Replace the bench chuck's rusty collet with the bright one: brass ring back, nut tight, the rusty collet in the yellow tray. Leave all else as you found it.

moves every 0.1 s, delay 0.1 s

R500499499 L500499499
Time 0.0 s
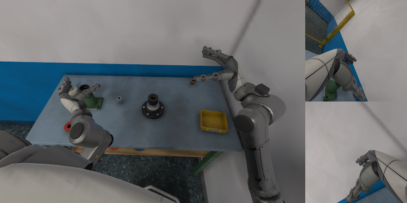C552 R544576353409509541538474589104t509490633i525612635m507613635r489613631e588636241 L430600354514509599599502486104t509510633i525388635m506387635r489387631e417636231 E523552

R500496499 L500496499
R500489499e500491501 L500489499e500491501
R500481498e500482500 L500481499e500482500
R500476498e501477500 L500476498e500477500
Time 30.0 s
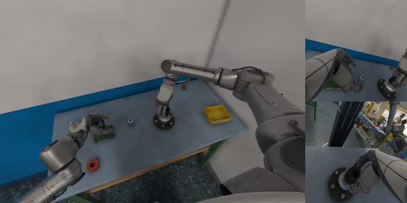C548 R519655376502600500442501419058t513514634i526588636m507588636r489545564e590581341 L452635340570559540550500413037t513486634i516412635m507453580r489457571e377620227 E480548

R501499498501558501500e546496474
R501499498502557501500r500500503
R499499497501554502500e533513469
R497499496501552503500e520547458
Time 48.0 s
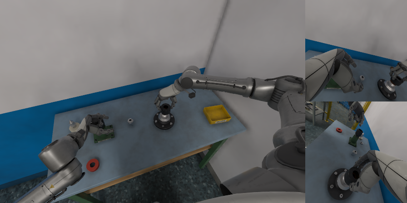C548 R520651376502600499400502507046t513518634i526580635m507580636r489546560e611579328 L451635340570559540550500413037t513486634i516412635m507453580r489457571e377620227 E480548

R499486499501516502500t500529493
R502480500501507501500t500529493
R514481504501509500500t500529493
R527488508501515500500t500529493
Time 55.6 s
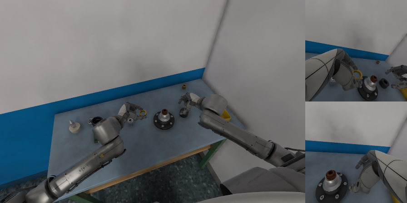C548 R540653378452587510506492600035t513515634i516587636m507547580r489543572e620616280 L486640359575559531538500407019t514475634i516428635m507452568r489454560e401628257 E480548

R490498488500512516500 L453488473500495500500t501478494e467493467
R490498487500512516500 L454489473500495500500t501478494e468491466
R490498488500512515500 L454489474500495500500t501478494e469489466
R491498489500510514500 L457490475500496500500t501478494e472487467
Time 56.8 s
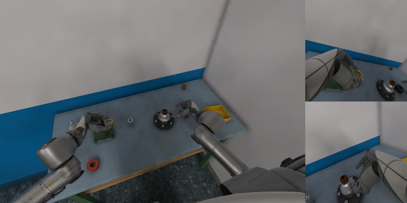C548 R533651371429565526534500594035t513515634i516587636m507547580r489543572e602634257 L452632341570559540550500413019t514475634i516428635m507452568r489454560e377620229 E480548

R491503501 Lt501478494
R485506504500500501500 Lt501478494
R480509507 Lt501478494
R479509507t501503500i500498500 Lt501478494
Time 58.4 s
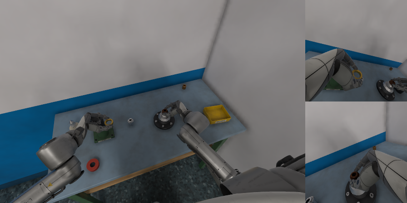C548 R520658376429565526534500594015t515528634i516570635m507547576r489544568e590640262 L452632341570559540550500413019t514475634i516428635m507452568r489454560e377620229 E480548

Rt502526492m500500497r500500497 Lt500478494
Rt502526492m500500497r500501497 Lt500478494
R501499500t502526492m500500497r500501497 Lt500478494
Rt502526492m500500497r500501497 Lt500478494
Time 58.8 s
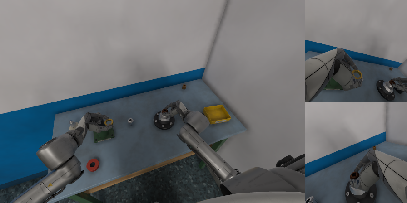C548 R520658376429565526534500594015t515528634i516570635m507547572r489544564e590640262 L452632341570559540550500413019t514475634i516428635m507452568r489454560e377620229 E480548

Rt502526492m500500497 Lt500478494
R501498499t502526492i504477492m500501498r500501498 Lt500478494
R501492499t502526492m500501498 Lt500478494
R501483499t502526492r500502499 Lt500478494
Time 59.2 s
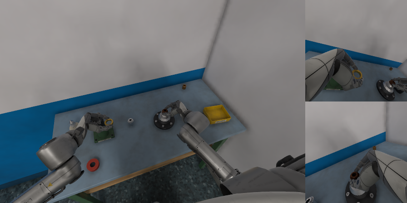C548 R521658376429565526534500594015t515528634i516570635m507548569r489545561e590640262 L452632341570559540550500413019t514475634i516428635m507452568r489454560e377620229 E480548

R503474499500501500500t502526492 Lt500478494
R508468500500502500500t502526492 Lt500478494
R522476501500504500500t502526492 Lt500478494
R538491502500508500500t502526492e515494492 Lt500478494
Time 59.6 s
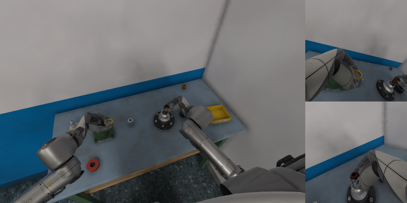C548 R523647376429565528537500593015t515528634i516570635m507548568r489547560e592639264 L452632341570559540550500413019t514475634i516428635m507452568r489454560e377620229 E480548

R549503502500510500500t502526492 Lt500478494
R553507503500511500500t502526492i504476491 Lt500478494
R553509503500512500500t502526492 Lt500478494
R552508503500512500500t502526492 Lt500478494
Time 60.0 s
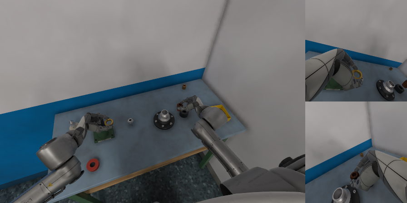C548 R543648378434565537549500587015t515528634i516570635m507548568r489547560e598636259 L452632341570559540550500413019t514475634i516428635m507452568r489454560e376620229 E480548

R552508503500512500500t502526492e506497486 Lt500478494
R553508503500512500500t502526492e506497488 Lt500478494
R554509503500512499500t502526492e504498490 Lt499478494
R553509503500512499500t501526492e501499492 Lt499478494
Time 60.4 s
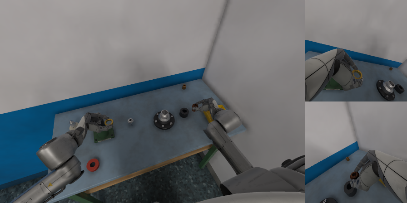C548 R566652380441565548563501577015t515528634i516570635m507548568r489547560e601635252 L452632341570559540550500413019t514475634i516428635m507452568r489454560e377619229 E480548

R552508504501512500500t501526492e500500495 Lt499478494
R552508504501512500500t501526492 Lt499478494
R550507503500511499500t501526492 Lt499478494
R546506503500511499500t501526492 Lt499478494
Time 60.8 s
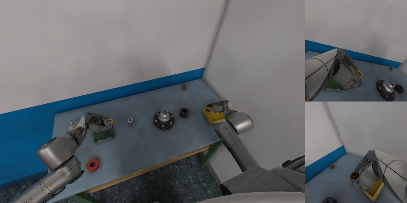C548 R588656382449565557575500566015t515528634i516570635m507548568r489547560e602634249 L452632341570559540550500413019t514475634i516428635m507452568r489454560e376619229 E480548

R537505502500509500500t501526492 Lt499478494
R526504501500506500500t501526492 Lt499478494
R514501500500504499500t501526492 Lt499478494
R505499499t501526492 Lt499478494
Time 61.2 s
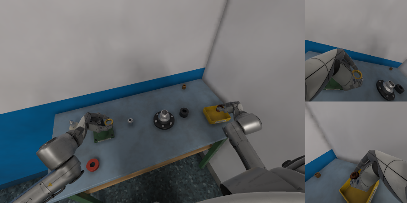C548 R603659384456565562582501558015t515528634i516570635m507548568r489547560e602634249 L451632341570559540550500413019t514475634i516428635m507452568r489454560e376619229 E480548

Rt501526492 Lt499478494
Rt501526492 Lt499478494
Rt501526492 Lt499478494
Rt501526492 Lt499478494
Rt501526492 Lt499478494
R498499499t501526492 Lt499478494
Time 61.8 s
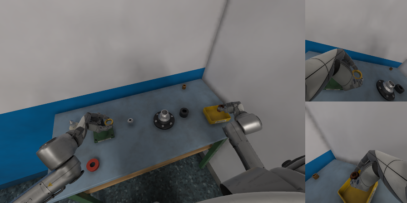C548 R603659384457565562582500557015t515528634i516570635m507548568r489547560e601634250 L452632341570559540550500413019t514475634i516428635m507452568r489454560e376620229 E480548

Rt501526492 Lt499478494
Rt501526492 Lt499478494
Rt501526492 Lt499478494
Rt501526492 Lt499478494
R500500499t501526492 Lt499478494
R499506500t501526492 Lt499478494
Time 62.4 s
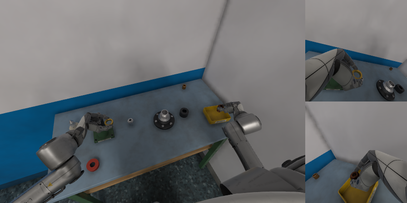C548 R603659384457565562582500557015t515528634i516570635m507548568r489547560e601635250 L452632341570559540550500413019t514475634i516428635m507452568r489454560e376619229 E480548

R499513500t501526492e496502502 Lt498478494
R498519500t500526492 Lt498478494
R499520499t500526492 Lt498478494
R500516499t500526492 Lt498478494
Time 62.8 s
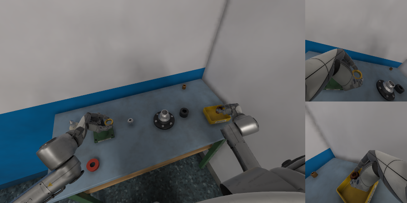C548 R603664384457565562582500557015t515528634i516570635m507548568r489547560e599636250 L452632341570559540550500413019t514475634i516428635m507452568r489454560e376619229 E480548

R500511499t500517495i503484495 Lt498478494
R499508499t500504499i501496499 Lt498478494
R500506499t500499500i500501500 Lt498478494
Lt498478494
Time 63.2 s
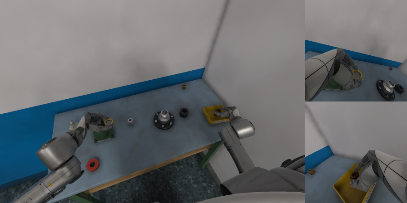C548 R602670384457565562582500557016t515528634i517571635m507548568r489547560e596637250 L452632341570559540550500413019t514475634i516428635m507452568r489454560e376620229 E480548

R500500498 Lt498478494
Rt500500499i500501500 Lt498478494
Rt500497500i500504500 Lt498478494
Rt499493500i500509500m500499505r500498504 Lt498478494
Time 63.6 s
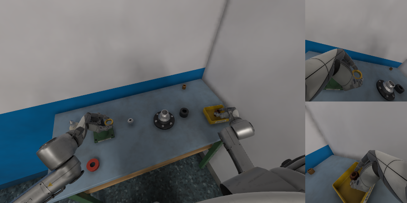C548 R603671384457565562582500557019t515526634i516573635m507548568r489547560e595637251 L452632341570559540550500413019t514475634i516428635m507452568r489454560e376620229 E480548

R501492497t499491500i500510500m500498508r500497507 Lt498478494
R503483494t499491500i500510500m500498508r500497507 Lt498478494
R503472491t499495500m499500506r500499506 Lt498478494
R501464489500499500500m499501504r500500504e521488490 Lt498478494
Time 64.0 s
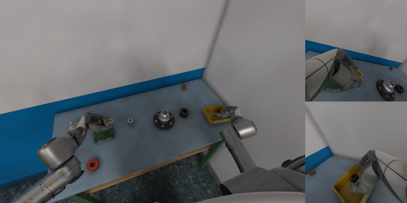C548 R603667383457565562582500557034t513516634i516585635m507546576r489544567e597637249 L452632341570559540550500413019t514475634i516428635m507452568r489454560e376620229 E480548

R488462489500497500500m500501503r500500503e520489491 Lt498478494
R472462491500495501500 Lt498478494
R459467492500494501500m500500501 Lt498478494
R452472493500493500500 Lt498478494
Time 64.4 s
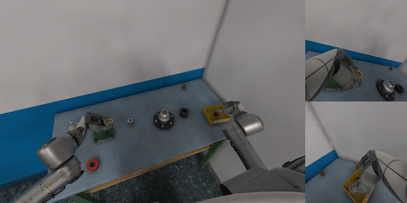C548 R596652379454565560580500560036t513515634i516587635m507547580r489544571e603633246 L451632341570559540550500413019t514475634i516428635m507452568r489454560e376620229 E480548

R447481493501493500500e491505504 Lt498478494
R445487492501493500500 Lt498478494
R445493491500493500500 Lt497478494
R444496491500493501500 Lt497478494
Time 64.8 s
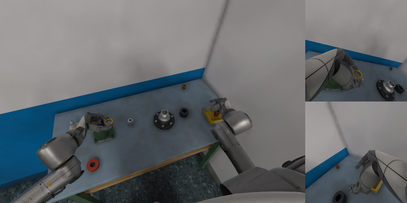C548 R574645376449565556574499567036t513515634i516587635m507547580r489544571e599635246 L452632341570559540550500413019t514475634i516428635m507452568r489454560e376620229 E480548

R444498492500493501500e478510505 Lt497478494
R444499492500493501500e478509506 Lt497478494
R445499492500493500500e476509507 Lt497478494
R445499492500493500500e474509507 Lt497478494
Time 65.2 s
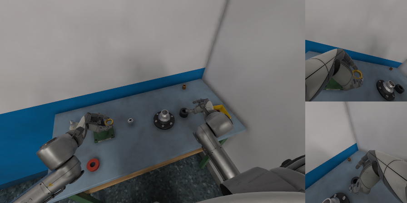C548 R550645373444565551567500574036t513515634i516587635m507547580r489544571e589640248 L452632341570559540550500413019t514475634i516428635m507452568r489454560e377620229 E480548

R445499492500493501500e474509507 Lt497478494
R445499492500493501500e473508508 Lt497478494
R445500492500493500500e484505513 Lt497478494
R445500491500493500500e489503516 Lt497478494
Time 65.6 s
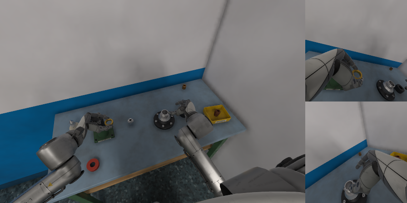C548 R527644370439565546560500580036t513515634i516587635m507547580r489544571e578644251 L452632341570559540550500413019t514475634i516428635m507452568r489454560e377620229 E480548

R446505491500493501500e488502515 Lt497478494
R447510492500493501500e491501517 Lt497478494
R450518493500493501500e494500517 Lt497478494
R453526493500493500500e497500517 Lt497478494
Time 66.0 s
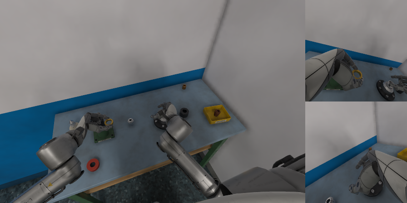C548 R504648367435565540553500585036t513515634i516587635m507547580r489544571e573645257 L452632341570559540550500413019t514475634i516428635m507452568r489454560e377620229 E480548

R459532494500493500500e494501511 Lt497478494
R465534495500493501500e498500513 Lt497478494
R474530495500495501500e501499513 Lt497478494
R483522496500497500500 Lt497478494
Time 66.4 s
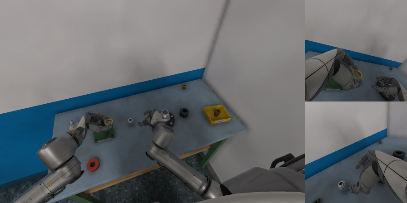C548 R487661364432565534545500589036t513515634i516587635m507547580r489544571e571645262 L452632341570559540550500413019t514475634i516428635m507452568r489454560e377620229 E480548

R492512498500498500500 Lt497478494
R497504499 Lt497478494
Lt497478494
Lt497478494
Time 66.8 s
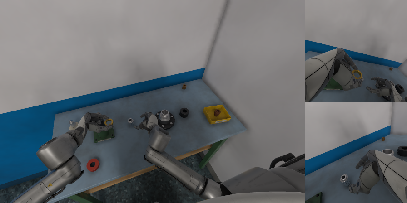C548 R483665364431565533543500590036t513515634i516587635m507547580r489544571e570645264 L452632341570559540550500413019t514475634i516428635m507452568r489454560e377620229 E480548

Lt497478494
Lt496478494
R502499499 Lt496478494
R503499500 Lt496478494
Lt496478494
Lt496478494
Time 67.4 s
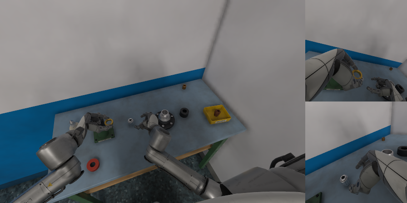C548 R484665364431565533543500590036t513515634i516587635m507547580r489544571e570645264 L452632341570559540550500413019t514475634i516428635m507452568r489454560e377620229 E480548

Lt496478494
Lt496478494
R499500500 Lt496478494
R493503502e495500507 Lt496478494
R486507505e494499515 Lt496478494
R481509508e491498521 Lt496478494
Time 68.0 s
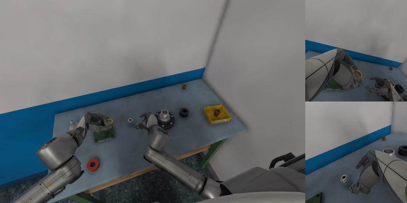C548 R481667365431565533543500590036t513515634i516587635m507547580r489544571e569645265 L452632341570559540550500413019t514475634i516428635m507452568r489454560e377620229 E480548

R480510508t500501500i500498500e488499519 Lt496478494
R483508507t501504500i500494500e489499516 Lt496478494
R487506505t501508500i500491500e492498514 Lt496478494
R490504504t502510500i500490500e495497514 Lt496478494i504521494
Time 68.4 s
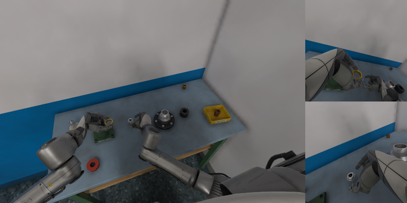C548 R474671368431565533543500590032t513517634i516583635m507547580r489544571e565644272 L452632341570559540550500413019t514475634i516428635m507452568r489454560e377620229 E480548

R492503503t501509500i500489500e497498512 Lt496478494
Rt501508500i500495500 Lt496478494
Rt501508501i500495500 Lt496478493
Rt500503499i501493498 Lt496478493
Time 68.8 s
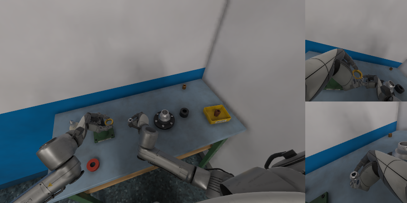C548 R471672369431565533543500590017t515527634i516573636m507547580r489544571e564644276 L452632341570559540550500413019t514475634i518428635m507452568r489454560e377620229 E480548

Rt500511496i502483495m500500497r500500497 Lt496478494
Rt502520493i504475491 Lt496478494
Rt502523493m500500496r500500497 Lt496478494
R500496500t502525493i503476492m500500497r500500497 Lt496478494
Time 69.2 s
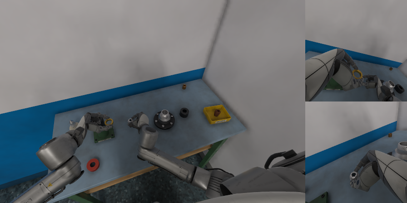C548 R471672369431565533543500590015t515527634i517570635m507547577r489544568e564644276 L452632341570559540550500413019t514475633i518428635m507452568r489454560e377619229 E480548

R501487500t502524493m500500497r500500497 Lt496478494
R502477499t502525493m500500497r500500497 Lt496478494
R503467499500501501500t502525492m500500497r500501497e503498507 Lt496478494
R506460499500503501500t502525492m500500497r500501497e501498508 Lt496478494
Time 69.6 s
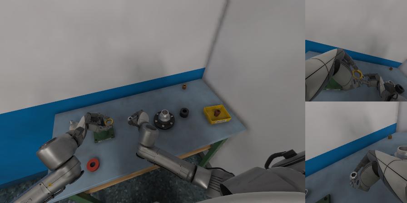C548 R471666369431565533543500590015t515527634i516569635m507547573r489544565e564643277 L452632341570559540550500413019t514475633i518428635m507452568r489454560e377620229 E480548

R510454500500506500500t502525492m500500497r500501497e497498507 Lt497478494
R516451501500509500500t502524492m500500497e494499505 Lt497478494
R525453502500510500500t502524493m500501498r500501498e496500503 Lt497478494
R534461502500511500500t502524493m500501498r500502499e501500501 Lt497478494
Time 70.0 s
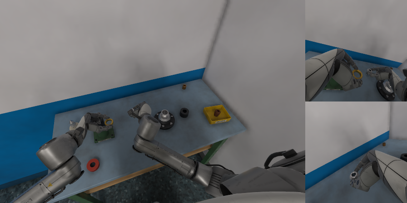C548 R478645370435564540553500585015t515528634i516570635m507547569r489545561e564643279 L452632341570559540550500413019t514475633i518428635m507452568r489454560e377620229 E480548

R543473504500511500500t502524493m500501499e509500497 Lt497478494
R549484505500511500500t502524493e516499494 Lt497478494
R554493505500511499500t501524493e521499490 Lt497478494
R554499505500511499500t501524492e523499488 Lt497478494
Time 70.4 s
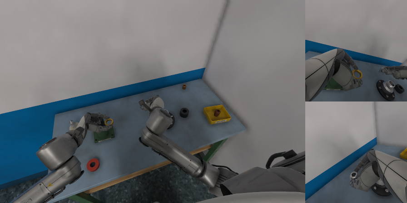C548 R495637372441565548564501577015t515528634i516570635m507548568r489547560e568643277 L452632341570559540550500413019t514475633i518428635m507452568r489454560e377620229 E480548

R554505506500510500500t501524492e524499486 Lt497478494
R549510505501510500500t501524493e522498485 Lt497478494
R539516504501509500500t501524493 Lt498478494
R526519502500506500500t501524493 Lt498478494
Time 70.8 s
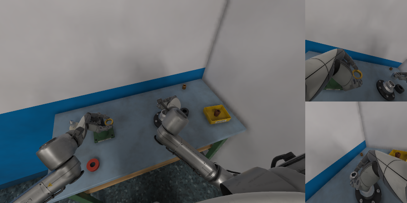C548 R515640375448565556574500568015t515528634i516570635m507548568r489547560e578642271 L452632341570559540550500413019t514475633i518428635m507452568r489454560e377620229 E480548

R513519500500503500500t501524493 Lt498478494
R505515499t501524493 Lt498478494
R502508499t501524493 Lt498478494
Rt501524493 Lt498478494
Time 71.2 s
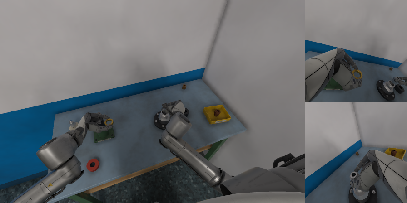C548 R521648375450565558576500565015t515527634i516570635m507548568r489547560e580642266 L452632341570559540550500413019t514475633i518428635m507452568r489454560e377620229 E480548

Rt501524493 Lt498478494
R500498499t501524493 Lt498478494
Rt501524493 Lt498478494
Rt501524493 Lt498478494
Rt501524493 Lt498478494
R500498499t501524493 Lt499478494
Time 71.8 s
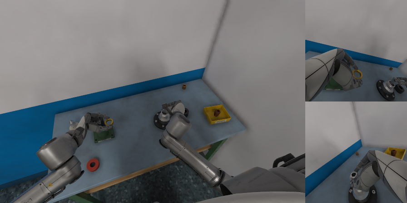C548 R521648376450565558576500565015t515527634i516570635m507548568r489547560e580642266 L452632341570559540550500413019t514475633i518428635m507452568r489454560e377620229 E480548

Rt501524493 Lt499478494
Rt501524493 Lt499478494
R500499499t501524493 Lt499478494
Rt501524493 Lt499478494
R500504498t501524493 Lt499478494
R501510498t501524493e501500499 Lt499478494
R501515499t501524493e502500498 Lt499478494
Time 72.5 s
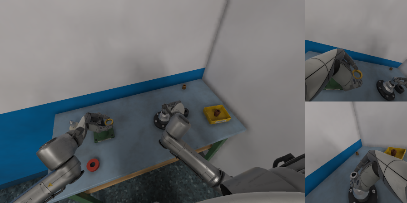C548 R520649375450565558576500565015t515527634i516570635m507548568r489547560e580642266 L452632341570559540550500413019t514475633i518428635m507452568r489454560e377620229 E480548

R501517499t501524493e501500497 Lt499478494
R501515499t501524493e499500497 Lt499478494
R500511498t501522493i504478492e499500498 Lt500478494
R500508499t500510498i502490497e499500499 Lt500478494
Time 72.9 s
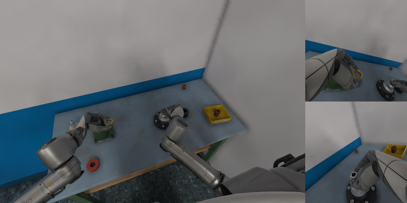C548 R520656376451565558576500565015t515527634i516570635m507548568r489547560e580643264 L452632341570559540550500413019t514475633i518428635m507452568r489454560e377620229 E480548

R500506499t500499500i500501500e499500500 Lt500478494
R501504499 Lt500478494
Lt500478494
Rt500499500i500500499 Lt500478494
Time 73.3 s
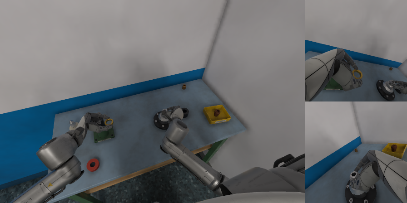C548 R520659376450564558576500565018t514526634i516572636m507548568r489547560e580643263 L452632341570559540550500413019t514475633i518428635m507452568r489454560e377620229 E480548

Rt500499500i500501500 Lt500478494
Rt499495500i500507500m500500502r500499502 Lt500478494
Rt499491500i500511500m500499506r500498505 Lt500478494
Rt498490500i500512500m500500506r500497507 Lt500478494i502521493
Ri500508500m500500507r500498507 Lt500478494
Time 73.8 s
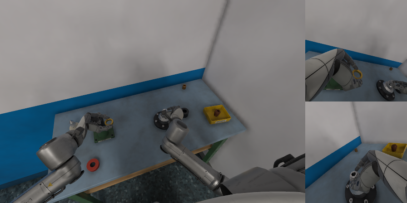C548 R520659375450565558576500565027t514520634i516579635m507548570r489546563e581643263 L452632341570559540550500413019t514475633i518428635m507452568r489454560e377620229 E480548

Rt500498500m500500506r500499505 Lt500478494
Rm500499505r500500503 Lt501478494
R504494495r500500502 Lt501478494
R509487490 Lt501478494
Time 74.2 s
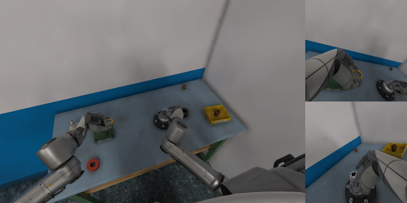C548 R520659375450565558576500565036t513515634i516586635m507547579r489543570e581643263 L452632341570559540550500413019t514475633i517428635m507452568r489454560e377620229 E480548

R516482490498498497500 Lt501478494
R522480494495495492500 Lt501478494
R523483502493492489500e530487523 Lt501478494
R521489509492490487500e531484531 Lt501478494
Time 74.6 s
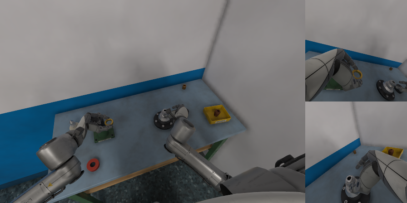C548 R526652372452569554574499567036t513515634i516586635m507547580r489543571e587641263 L452632341570559540550500413019t514475633i517428635m507452568r489454560e377620229 E480548

R520494513492490486500e528482534 L507501503t501478494
R519495514492490486500e525481534 L516503508500502500500t501478494
R518496514491490487500e523479533 L528506514500503500500t501478494
R518496514491490487500 L538508520500504500500t501478494
